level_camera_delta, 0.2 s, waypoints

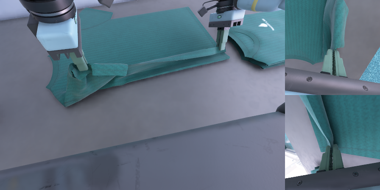R 314 365 403, 14 83 -54, -22 56 80, 4. L -147 239 207, -7 100 -2, 25 0 -97, 4. Base. Head -12 63. Camera 1140, 0 89 45, 100 0 0

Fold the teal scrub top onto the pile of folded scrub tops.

R500500500500500500497 L495508526500500501497
